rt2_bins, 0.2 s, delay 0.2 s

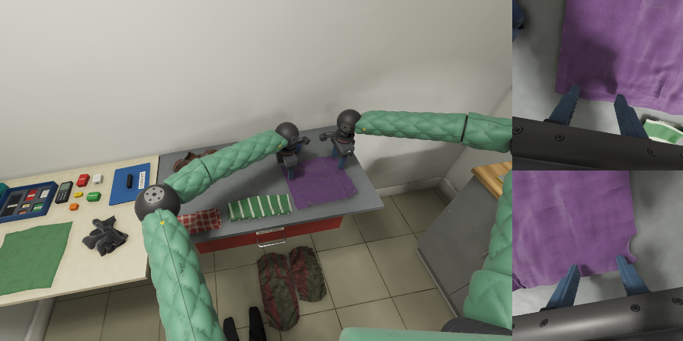R 801 -345 800, 0 5 -100, 100 -8 0, 54. L 818 -128 799, 0 -5 -100, -100 7 0, 52. Base. Camera 145 148 1645, 64 -13 -75, -28 -96 -7

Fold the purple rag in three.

0 123 128 122 128 128 128 129 123 128 122 128 128 128 128 128 128 128
